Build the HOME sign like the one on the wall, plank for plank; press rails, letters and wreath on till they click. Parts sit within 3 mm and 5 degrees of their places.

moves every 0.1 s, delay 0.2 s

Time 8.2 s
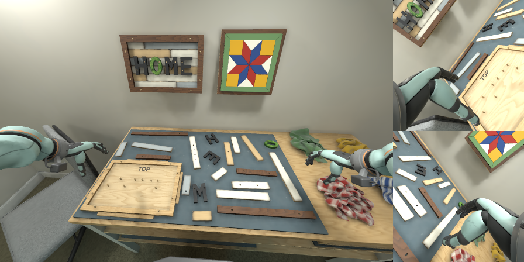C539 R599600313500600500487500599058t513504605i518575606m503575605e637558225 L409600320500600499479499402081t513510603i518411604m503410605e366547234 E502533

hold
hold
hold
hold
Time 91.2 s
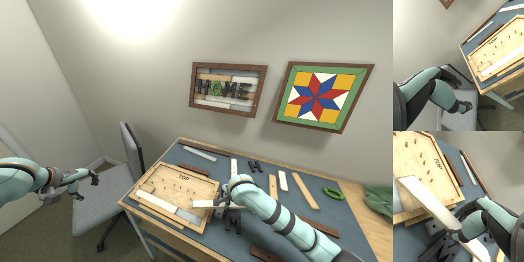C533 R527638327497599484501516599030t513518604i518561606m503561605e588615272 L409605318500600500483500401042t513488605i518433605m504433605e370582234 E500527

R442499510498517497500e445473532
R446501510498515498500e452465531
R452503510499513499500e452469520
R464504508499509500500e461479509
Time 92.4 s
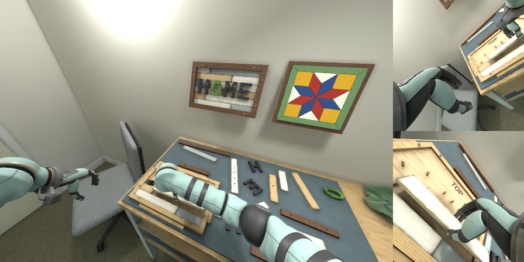C533 R482641336497598479540520589030t513518604i518561606m503561605e541599290 L409605318500600500483500401042t513488605i518433605m504433605e370582234 E500527

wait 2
R501500497
R501501496500500501500
R501504497
R501506498
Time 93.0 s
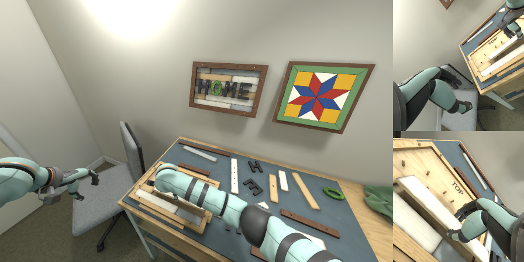C533 R482642335497598479540521589030t513518604i518561606m503561605e542600290 L409605318500600500483500401042t513488605i518433605m504433605e370582234 E500527

R500505499
R500503499
R499501500
R499499500e498493504
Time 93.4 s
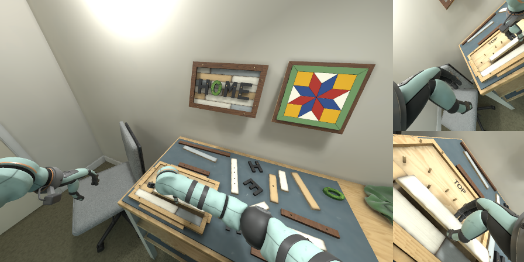C533 R482645335496598479540521589030t513518604i518561606m503561605e542601289 L409605318500600500483500401042t513488605i518433605m504433605e370582234 E500527

R498498500e499491506
R498499500e498493505
R500500500501500502500e501497502
R501501499501500503500e504501500
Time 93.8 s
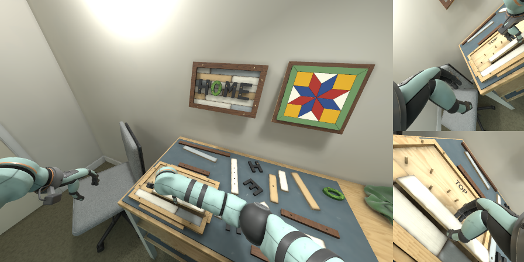C533 R481645335496598479540521589030t513518604i518561606m503561605e541599290 L409605318500600500483500401042t513488605i518433605m504433605e370582234 E500527

R501502498501500503500
R501503499502500503500
R502501499
hold
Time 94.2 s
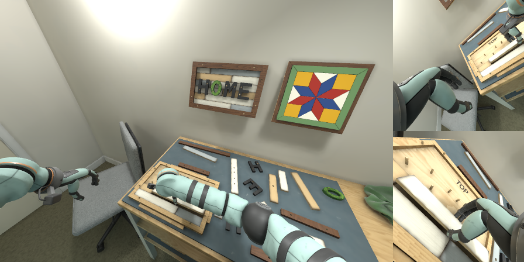C533 R481647336492598481539521590030t513519604i518561606m503561605e543599291 L409605318500600500483500401042t513488605i518433605m504433605e370582234 E500527

R501499499500500501500
hold
hold
Rt501509498i500494499m500496499
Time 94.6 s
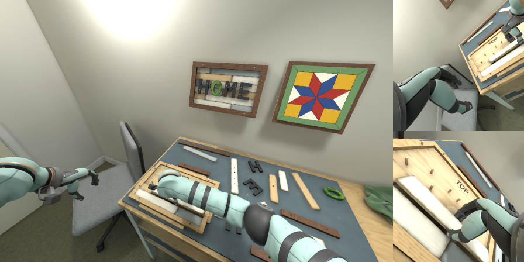C533 R481648335491598481539521590030t513519604i518561606m503561605e544600291 L409605318500600500483500401042t513488605i518433605m504433605e370582234 E500527

Rt500503500i500498500m500499500
Rt500499500i500501500m500501500
Rt500499500i500501500
Rt500499500i500502500m500502500
Rt500498500i500503500m500503500
Rt500495500i500505500m500505500
Rt500496500m500503500
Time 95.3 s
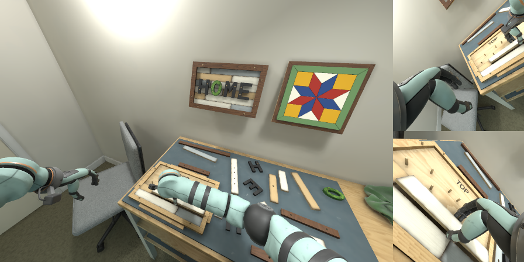C533 R481647335491598481539521590034t513516605i518563606m503563606e544600291 L409605318500600500483500401042t513488605i518433605m504433605e370582234 E500527

hold
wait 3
R501498498i500499500
R501497498
R500497498
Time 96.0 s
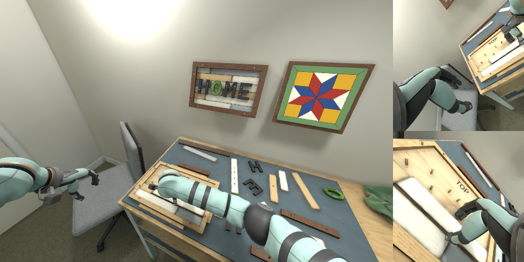C533 R481647335491598481539521590042t512512605i518567606m503566606e544600291 L409605318500600500483500401042t513488605i518433605m504433605e370582234 E500527

R499497496
R498498493
R498499492
R499499493
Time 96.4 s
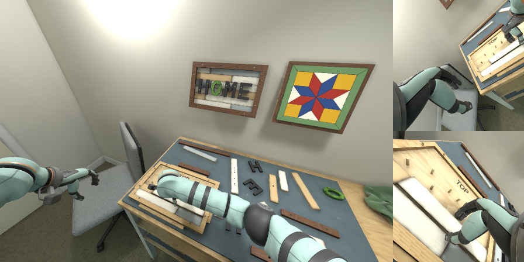C533 R480647335491598481539521590042t512512605i518566606m503566606e544600290 L409605318500600500483500401042t513488605i518433605m504433605e370582234 E500527

hold
R500498498
R501498500i499500499
R502495502501500500500
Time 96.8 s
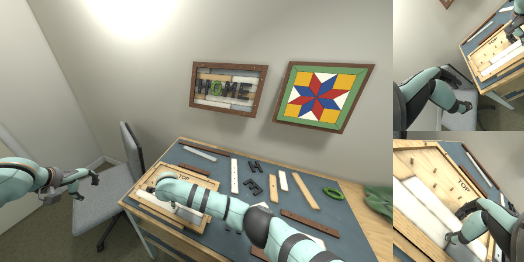C533 R480647333491598481539521590042t512512605i518567606m503567606e544601290 L409605318500600500483500401042t513488605i518433605m504433605e370582234 E500527

R502485502503500498500
R502476500507500496500
R501479498511500495500
R500486497514500494500
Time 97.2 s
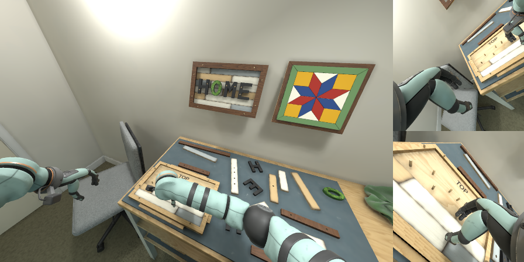C533 R480644333492598483539518590042t512512605i517567605m503567606e544600290 L409605318500600500483500401042t513488605i518433605m504433605e370582234 E500527

R500492497510500495500
hold
hold
hold
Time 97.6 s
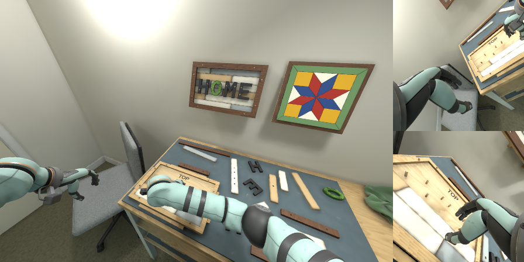C533 R480638334500600500539500592042t512512605i517567605m503567606e543600290 L409605318500600500483500401042t513488605i518433605m504433605e370582234 E500527

B501501500
B504506500
B510515500
L498500501500500500500 B517526500
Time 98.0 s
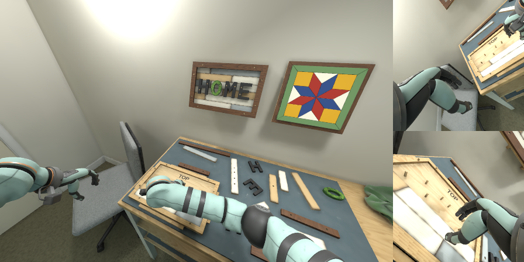C533 R480638334500600500539500592042t512512605i517567605m503567606e542600290 L409605318500600500483500401042t513488605i518433605m504433605e370582234 E500527

B524535500
B529542501
B532547501
B534550500
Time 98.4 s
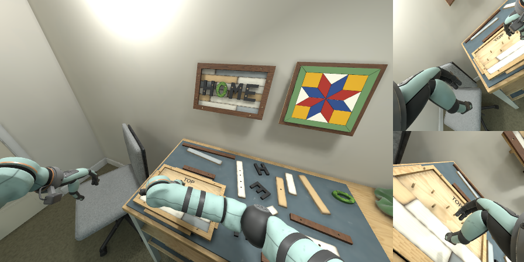C533 R479638334500600500539500592042t512512605i517567605m503567606e541600291 L408604319499600500483500401042t513488605i518433605m504433605e368582236 E500527

B534550500
B532547500
B529542500
B524535501
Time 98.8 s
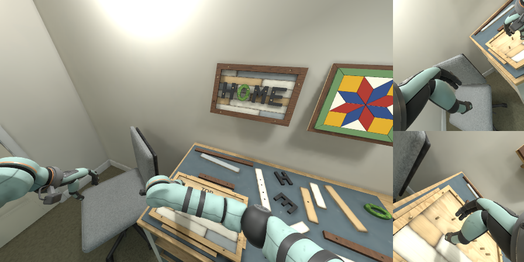C533 R480638333500600500539500592042t512512605i517567605m503567606e543600289 L409605318500600500483500401042t513488605i518433605m504433605e370582234 E500527

B518527501
B511517500
hold
hold
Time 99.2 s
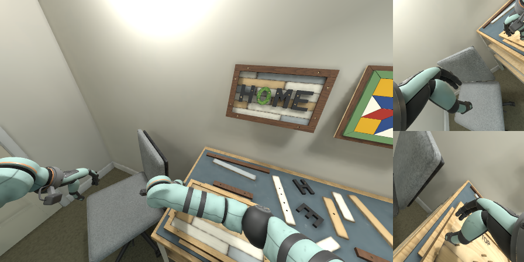C533 R481638333500600500540500592042t512512605i517567605m503567606e545601288 L410605318500600500483500401042t513488605i518433605m504433605e371581233 E500527

hold
hold
hold
hold
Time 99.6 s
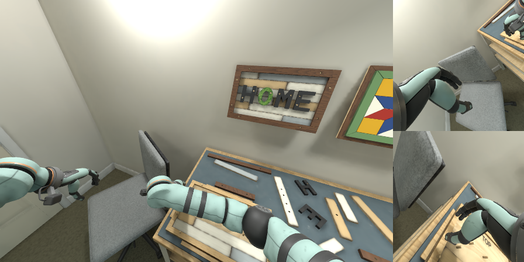C533 R480638333500600500540500592042t512512605i517567605m503567606e543601290 L410604318500600500483500401042t513488605i518433605m504433605e369582235 E500527

L500499499
hold
hold
hold
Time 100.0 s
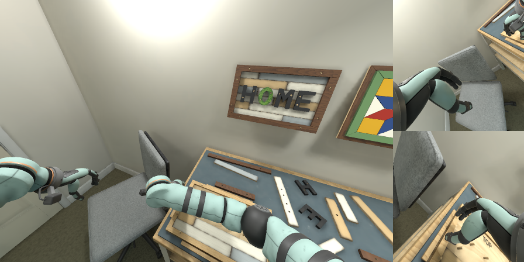C533 R480638333500600500539500592042t512512605i517567605m503567606e543600289 L409605318500600500483500401042t513488605i518433605m504433605e370582234 E500527

hold
Re494511489
R500498499e489521479
Re487521477
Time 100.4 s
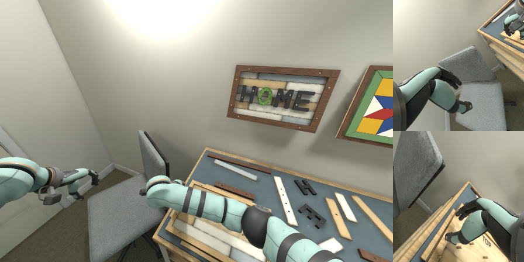C533 R480638334500600500539500592042t512512605i517567605m503567606e542600290 L409605318500600500483500401042t513488605i518433605m504433605e370582234 E500527

R504499498t500497500i500502501m500503500e490517479
R514499496501498500500t500492500i500508501m500508500e507513490
R526499493501496500500e528509502
R540499489500494500500e545510504
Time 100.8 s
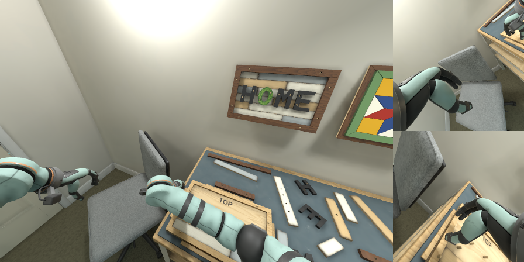C533 R480638333500600500540500592043t512512605i517567605m503567606e538609280 L409605318500600500483500401042t513488605i518433605m504433605e370582234 E500527

R550499486500493500500e553513497
R555499485500492500500e556513490
R557499484500492499500e556511483
R557499484500492499500e558505482
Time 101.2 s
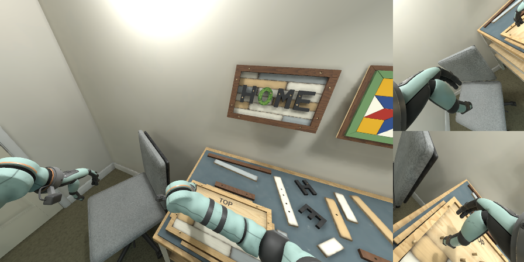C533 R496638329499600501531499595057t512505605i517574606m503574606e557615279 L409605318500600500483500401042t513488605i518433605m504433605e370582234 E500527

R557499484499492500500e562497483
R557499485499492500500e564489481
R558499485500492499500e565481477
R558500484500492499500e564474473
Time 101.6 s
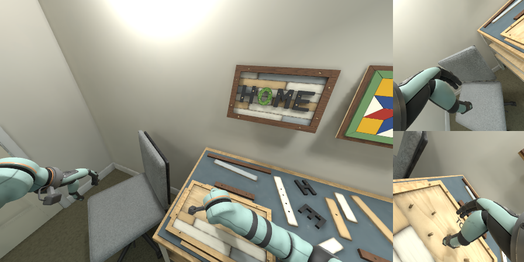C533 R521638323499600501519499598058t512504605i517575606m503574606e583617272 L409605318500600500483500401042t513488605i518433605m504433605e370582234 E500527

R557499484499492500500
R557499484499492500500
R557499485500492500500
R556499485500492500500
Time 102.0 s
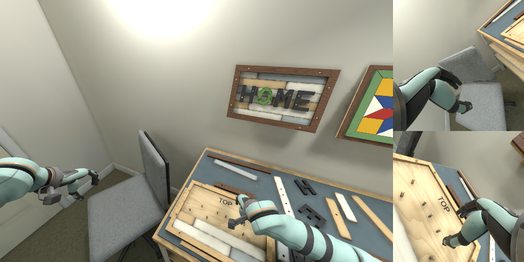C533 R546638316499600501506499600058t512504605i517575606m503574606e612606259 L409605318500600500483500401042t513488605i518433605m504433605e369582234 E500527

R556499485500492500500
R556499485500492500500
R556498485500492500500
R556498485500492500500e508426482
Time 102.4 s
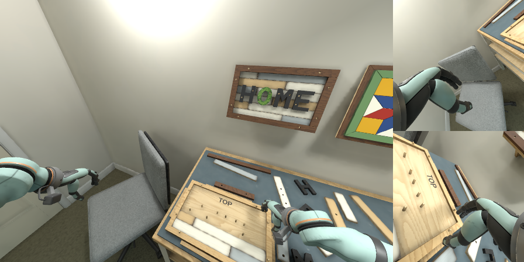C533 R571638310499600501493499600058t512504605i517575606m503574606e632583240 L409605318500600500483500401042t513488605i518433605m504433605e369582234 E500527

R554499485500492500500
R542499488500494500500
R530499492500495501500
R526498493501496501500
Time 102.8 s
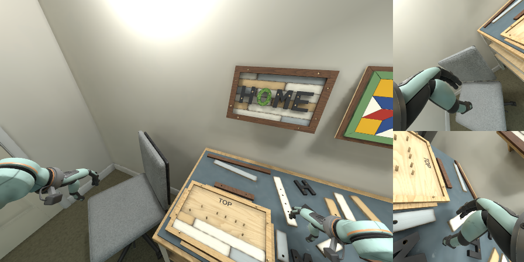C533 R596639304500600502480498598058t512504605i517575606m503574606e636553231 L409605319500600500483500401042t513488605i518433605m504433605e369583235 E500527

R526498493501497500500
R529502491500497500500
R534507489500496500500
R533511489500497500500
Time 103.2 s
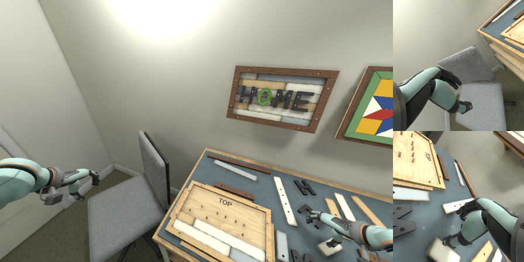C533 R609639301499600502474497596058t512504605i517575606m503574606e634541232 L409606319500600500483500401042t513488605i518433605m504433605e369583235 E500527

R525512492e503513492
R515510495500500499500e503512494
Re501506498
hold
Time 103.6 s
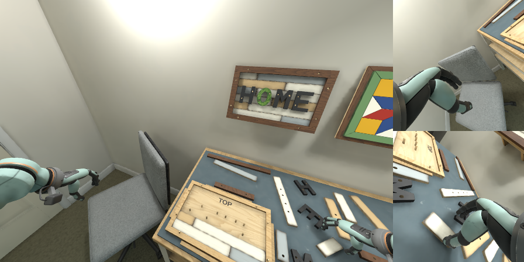C533 R623643297498600502470497595058t512504605i517575606m503574606e635543229 L409605319500600500483500401042t513488605i518433605m504433605e369582235 E500527

hold
hold
hold
hold
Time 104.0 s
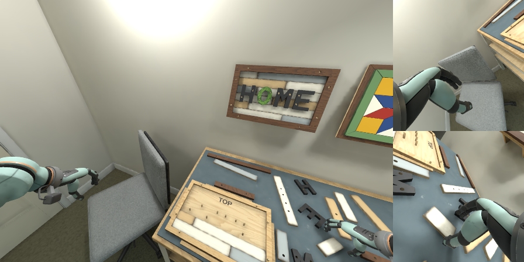C533 R624644296499600502470498595058t512504605i517575606m503574606e635544228 L409605319500600500483500401042t513488605i518433605m504433605e369582234 E500527

hold
R499499498
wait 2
R500498499
R500499499t500502500m500498500
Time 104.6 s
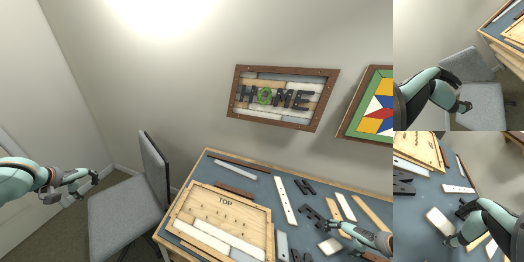C533 R624644296499600502470498595058t512504605i517575606m503574606e635544228 L409605318500600500483500401042t513488605i518433605m504433605e369582234 E500527

R499502499500501500500t500505500i500497500m500495500
R499506498500502500500
R499509498t500505500m500495500
R499511499500501500500t500504500i501497500m500495500
R499509499t500504500m500494500
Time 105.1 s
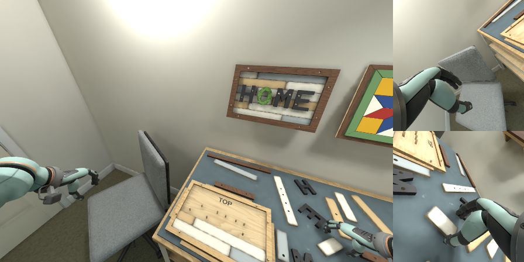C533 R624646296499600502471498596051t512508605i517573606m503571606e635546228 L409605319500600500483500401042t513488605i518433605m504433605e369582234 E500527

R500505499t500504500i500497500m500494500
R500502499t500504500i500497500m500494500
Rt500504500i500496500m500494500
Rt500504500i500496500m500494500
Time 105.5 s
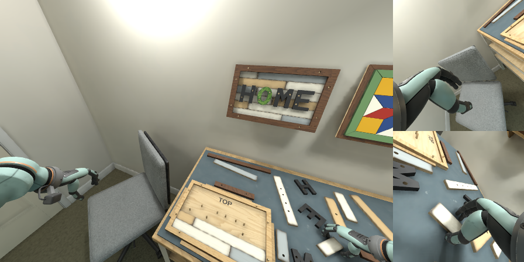C533 R624650296499600502472498596042t513512605i518570606m503564606e636550228 L409605319500600500483500401042t513488605i518433605m504433605e369582234 E500527

Rt500504500i500495500m500494500
Rt500499500i500494500m500499500
Ri500493500m500500499
Ri500493500
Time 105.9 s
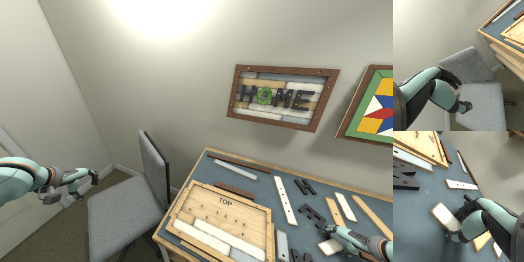C533 R624651296499600502472498596034t513515605i518565606m503559606e636550228 L409605318500600500483500401042t513488605i518433605m504433605e369582234 E500527

Ri500493499
Rt500501500i500497500m500499500
Rt501508499i500496499m500498500
Rt501514498i500494498m500496499
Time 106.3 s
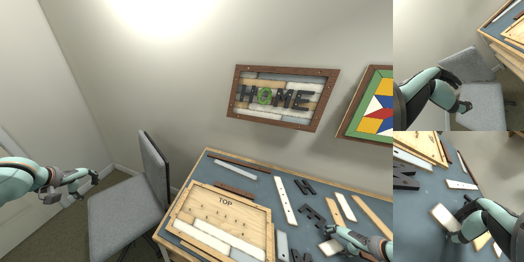C533 R624651296499600502472498596033t513513605i518558606m503559605e636550228 L409605318500600500483500401042t513488605i518433605m504433605e369582234 E500527

Rt501517497i499491497m500495498
Rt502515497
hold
Ri500492498
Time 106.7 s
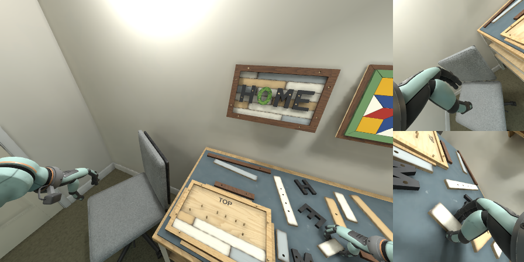C533 R624651296499600502472498596030t513515605i518557605m503558605e636550228 L409605318500600500483500401042t513488605i518433605m504433605e369582234 E500527

hold
Rt500513497
hold
hold
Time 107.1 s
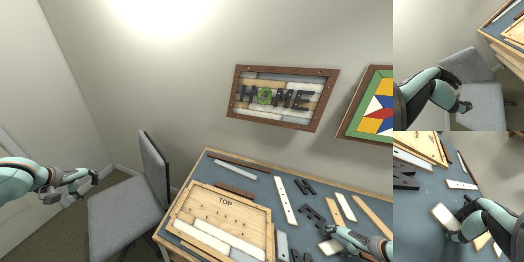C533 R624651296499600502472498596030t514516604i518558605m503558605e636550228 L409605318500600500483500401042t513488605i518433605m504433605e369582234 E500527

hold
hold
hold
R500488499
R500478499
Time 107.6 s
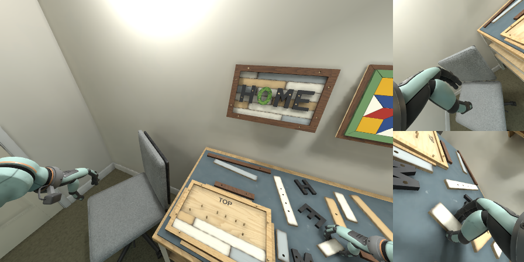C533 R624651296499600502472498596030t513515604i518558605m503558605e636550228 L409605318500600500483500401042t513488605i518433605m504433605e369582234 E500527

R500477498
R499481499
R499489499
hold
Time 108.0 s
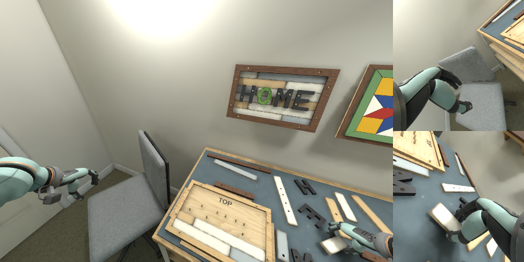C533 R624644296499600502472498596030t513515604i518558605m503558605e635544228 L409605318500600500483500401042t513488605i518433605m504433605e369582234 E500527

R500498499
hold
hold
R494494502501501500500
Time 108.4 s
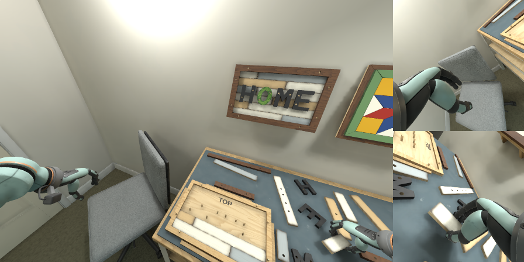C533 R624641296499600502472498596030t513516604i518558605m503558605e634541227 L409605319500600500483500401042t513488605i518433605m504433605e369582234 E500527

R488489505501502500500
R484489506501503500500
R478492508501504499500e501502501
R472495511501505499500e504512500
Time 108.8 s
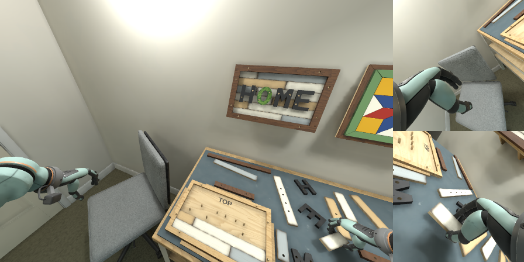C533 R621640297499600502474497596030t513516604i518558605m503558605e634540228 L409605319500600500483500401042t513488605i518433605m504433605e369582235 E500527

R467497512502506500500e506524497
R464498515503507500500e507538496
R460498517502507500500e506550499
R453498520502508499500e502562506
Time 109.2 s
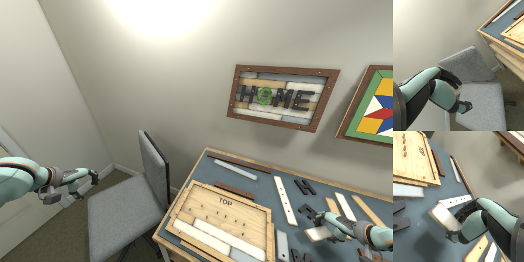C533 R609638302501600505481496598030t513516604i518558605m503558605e635545228 L409605319500600500483500401042t513488605i518433605m504433605e369582234 E500527

R447498523503509499500e493575517
R444498525504509499500
R445497525504509499500
R445497524504510499500
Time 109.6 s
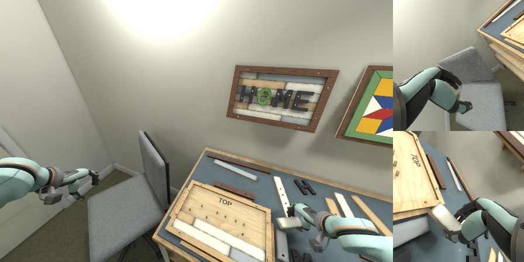C533 R589639311502600507494493600030t513516604i518558605m503558605e635573231 L409605319500600500483500401042t513488605i518433605m504433605e369582235 E500527

R444497523504510499500
R444498524504510499500
R444498524504510499500
R445498523504510500500e438532536
